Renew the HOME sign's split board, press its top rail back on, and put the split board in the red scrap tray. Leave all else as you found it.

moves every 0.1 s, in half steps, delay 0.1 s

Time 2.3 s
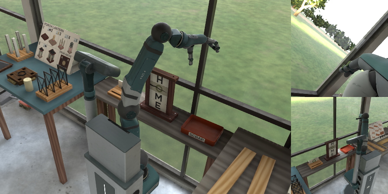C537 R566639501545588516586452520096t515488623i521606624m504606625e489691475

hold
R500496500e500496500
R500484500e500484500
R500468500e502468501
R500452500e511456504
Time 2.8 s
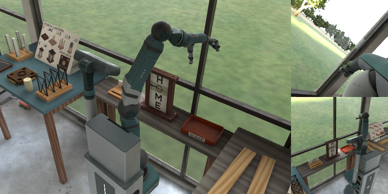C537 R566636501545588516586452520096t515488623i521606624m504606625e490687475

R500444500e521452505
R502446501e515452505
R502454501e504454501
R498456499e498456499
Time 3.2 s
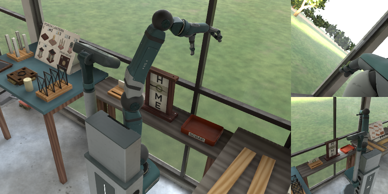C537 R566625501545588516586452520096t515488623i521606624m504606625e493678476

R498456499e500456500
R500456500e500456500
R502462501e489458496
R500472500e471462492
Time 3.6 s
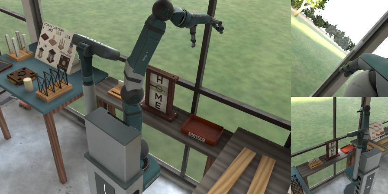C537 R566616501545588516586452520096t515488623i521606624m504606625e492669476

hold
hold
R502502501
hold
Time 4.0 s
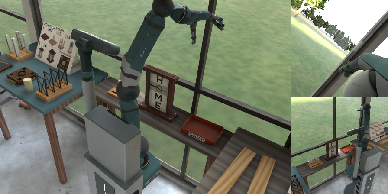C537 R566615501545588516586452520096t515488623i521606624m504606625e489666475

hold
B499500502
B491500511
B479500526
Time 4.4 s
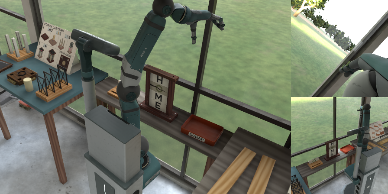C537 R565615502545588516585452521096t515488623i521606624m504606625e488666474

R495498496 B465499543
B455498558
B447497568
B442496573
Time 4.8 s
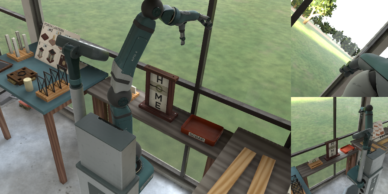C537 R548615499542588523581452533096t515488623i521606624m504606625e477666461

B440496574
B442496570
R501500503 B448497563
B457498552
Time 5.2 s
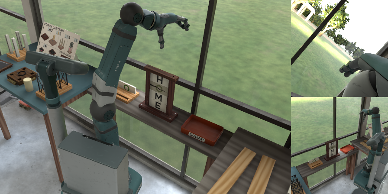C537 R527614490537588531573452549096t515488623i521606624m504606625e465666439

B468499539
B482499523
R503502503 B494499510
B502499508
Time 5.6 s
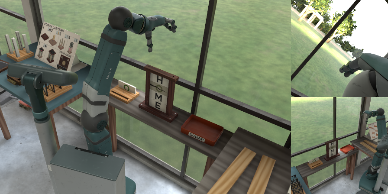C537 R519615486534588534569452555096t515488623i521606624m504606625e461666430

B505500516
B507500529
B509500539
B512500549
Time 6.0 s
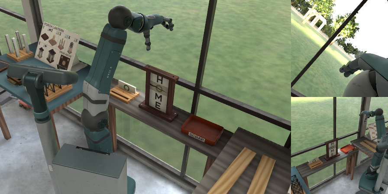C537 R516615493532588536565452559096t515488623i521606624m504606625e461666432

R499500502 B514500557
B516500565
B517501571
B518501578
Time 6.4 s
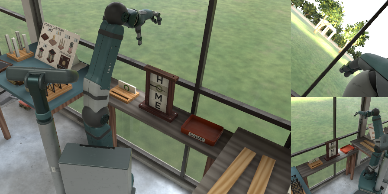C537 R504615507525588541554452569096t515488623i521606624m504606625e461666438

B519501583
B520501585
B521501588
B521501589
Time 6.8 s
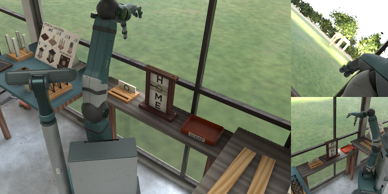C537 R485615521515588546536452580096t515488623i521606624m504606625e459666444

B521501589
B521501587
B520501584
B519501580
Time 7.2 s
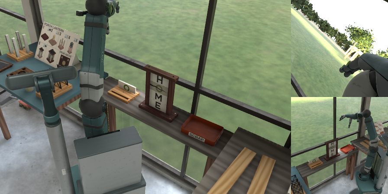C537 R463615532504588548516452586096t515488623i521606624m504606625e456666451

B517501574
B516501567
B514501559
B512501550
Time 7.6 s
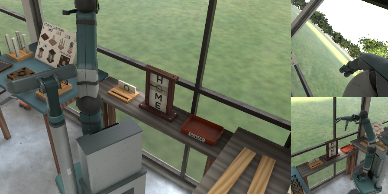C537 R443615536494588548500452588096t515488623i521606624m504606625e452666455

B510501540
B507500529
B505500518
B502500508
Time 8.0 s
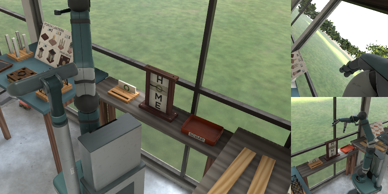C537 R434615536490588547491452587096t515488623i521606624m504606625e450666456

R502500501
hold
hold
hold
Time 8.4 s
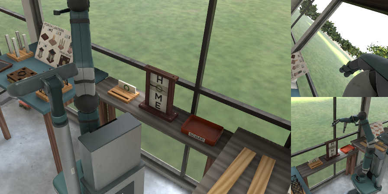C537 R434615536490588547491452587096t515488623i521606624m504606625e450666456

R517508518498508499500t500504501i500496501m500495500 B500500500
R536518537496516499500t500512501i500488501m500488500
R554530558492522499500t500511501i500486501m500488500
R566536568490526499500t500513500i500489500m500488500
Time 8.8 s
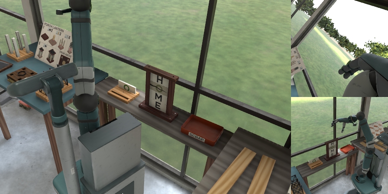C537 R440618543494589545499455589082t515498624i521594626m504596625e449666458

R575542573490526499500t500511500i500489500m500488500
R578546575490524499500t500512500i500489500m500488500
R580550571490524499500t500504500i500498500m500499500
R582554570487522500500t501516499i500492499m500496499
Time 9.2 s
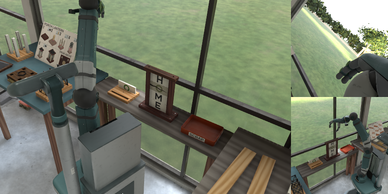C537 R455627557502592538515462591058t515510624i521583626m504584625e448666464

R584556564487520500500t500504500i500497500m500496500
R586558558489520501500m500495500
R586562552489518501500
R587564548489518501500m500499500
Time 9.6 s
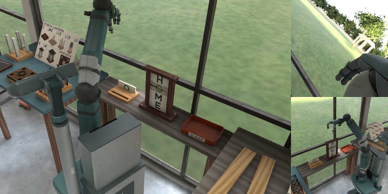C537 R471639569505595530528470591050t515515624i521580626m504580625e449666470

R587566544489518503500
R589568538489516503500
R589570532489516503500
R590572528489516503500
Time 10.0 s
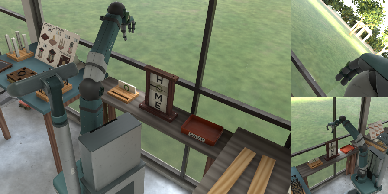C537 R488654578506598521539479590051t515514624i521580626m504580625e452666476

R589572523489516503500
R589576519489514503500
R586578514490514505500
R586578508490514505500
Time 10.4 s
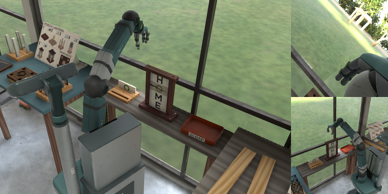C537 R505669582505599512548487587051t515514624i521580626m504580625e456667482

R585580503490514505500
R584582501490514505500
R583582498490514505500
R579576497490512505500
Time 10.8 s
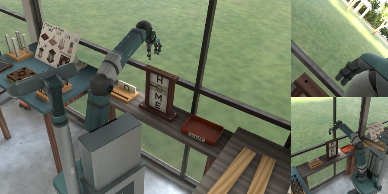C537 R522686582502600505557495582051t515514624i521580626m504580625e461669486

R563562496492510504500
R546544496495506503500
R525522496
hold
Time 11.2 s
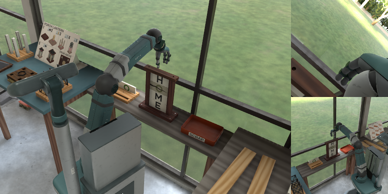C537 R531696582500600500561500579051t515514624i521580626m504580625e466671490

R501500498
hold
R501504503
R498522512
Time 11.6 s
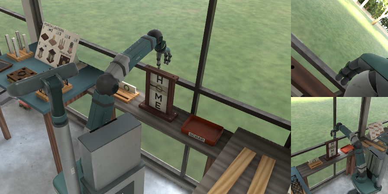C537 R532696582500600500561500579051t515514624i521580626m504580625e466671490

R495542521501500503500
R492556523
R494558517
R497550508
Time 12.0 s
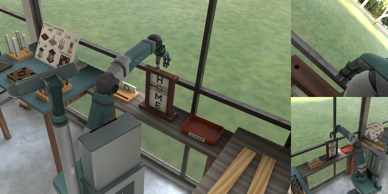C537 R531706586498600501561500579051t515514624i521580626m504580625e465671490

R499542504
R500524500
R498508499
hold
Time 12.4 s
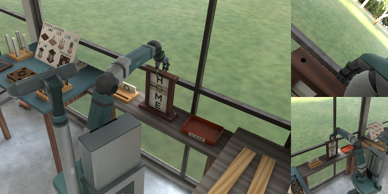C537 R530712586499600501561500579051t515514624i521580626m504580625e465670489

R500500500500500500500
Rt501508500i500493500m500492500
Rt501518501i501492502m499491503
Rt502522499i501482497m500484496
Rt502524497i500482496m500483494
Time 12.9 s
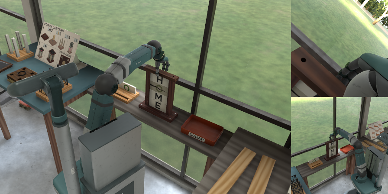C537 R530712586498600501561500579037t516521626i522574627m504573627e465670489

Rt502529494i500482496m501483494
Rt501529494i500482495m501483493
hold
hold
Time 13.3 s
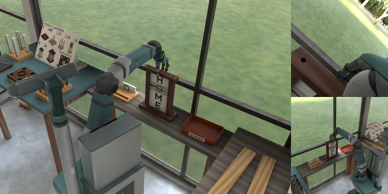C537 R531711586498600501561501579034t516521627i524570626m504571626e465671490

R498500499
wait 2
R498496499
R498492499
R497488501
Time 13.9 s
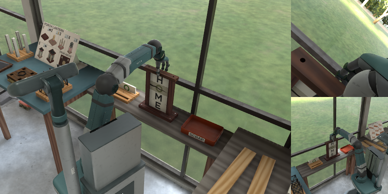C537 R531711586498600500561501579034t516521627i524570626m504570625e465671490

R498484499
R498482499
R498490499
R497492501
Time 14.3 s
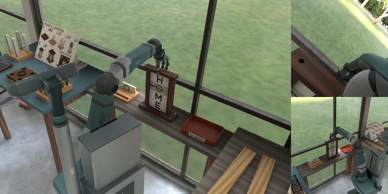C537 R531709586498600501561500579034t517520627i524568625m504569624e465671490

R497488501
R499486502
R499484502
R498482499
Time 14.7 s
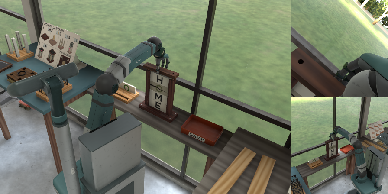C537 R531706586499600501561500579034t516519627i524568625m504569624e465671490

R498480499
R500486500
R500494500
hold
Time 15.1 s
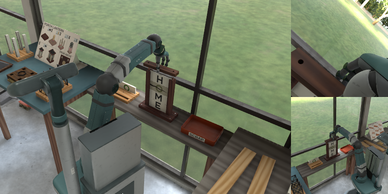C537 R530703586498600501561500579034t516519627i524568625m504569624e465671491

hold
R485498480497500501500
R468498458494500504500
R449498432494502506500
R442508422491502508500
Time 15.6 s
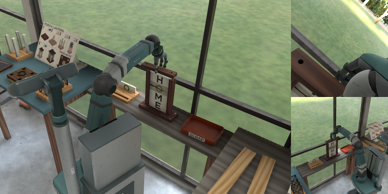C537 R525703579496600498561504579034t516519627i524568625m504569624e461668484

R448542430492500506500
R462576449494500504500
R480602472
R490612486
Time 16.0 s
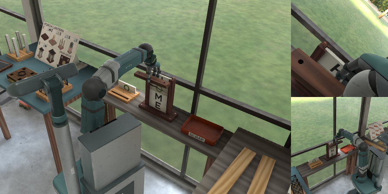C537 R516717567493600495561508578034t516519627i524568625m504569624e453666473

R496614494497500501500
R497616497
R497614497
R497614495
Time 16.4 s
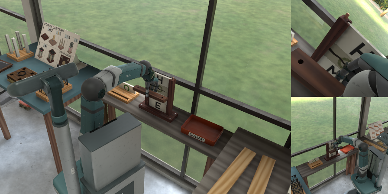C537 R515740566492600494561510578034t516519627i524568625m504569624e454666475

R499614497
R501616498
R500614500
R498610499
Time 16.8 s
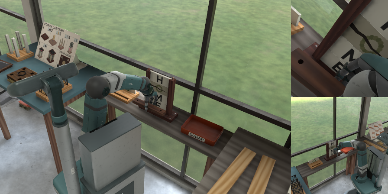C537 R515764566492599494561510578034t516519627i524568625m504568624e459668481

R498590499
R500570500
R500546500
R500532500
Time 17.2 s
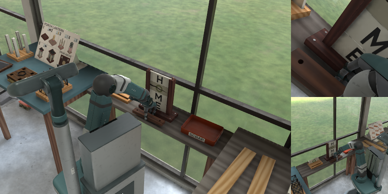C537 R515779566492600494561510578034t516519627i524568625m504568624e464670488

R500516500
hold
R501504498500500500500
hold
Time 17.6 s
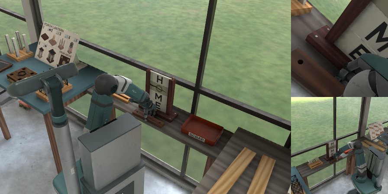C537 R515781566493600494561509578034t516519627i524567625m504568624e464670489

hold
Rt500504500i500504500m500504500
Rt500501500i501512500m500511499
Rt500501500i500512500m501510499
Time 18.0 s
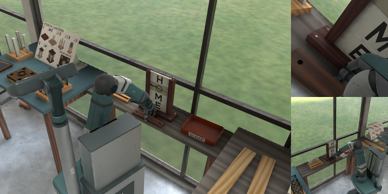C537 R515781566493600495561509578038t515518627i524570625m504572624e464670489

Ri500514500m501511499
R500504500i500516500m500508500
Ri501518500m499507501
Ri503518500m499508502
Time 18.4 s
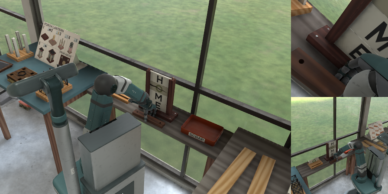C537 R515781565493600495561508579047t515519627i524581624m505581623e464670489

Ri505514500m499509502
Ri506508500m499509502
Ri505499501
Ri503495501
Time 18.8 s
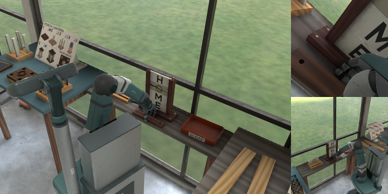C537 R515781565493600495561508579053t515519627i529592625m505582625e464670488

Ri502496501m499509501
R501502503t500484498i494495501m500498501
R501482503t500487497i491494500
R501458503t500490497i491490500m500498500
R500428500t500501499i496496500
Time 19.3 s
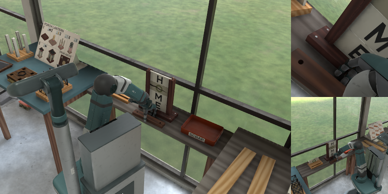C537 R515779566493600495561509578060t515508625i524586626m504580626e463669487

R500410500500500500500i499496500
R501394503503500499500t500505500i500498500
R501386503503500497500
R501382503503500497500t500503499
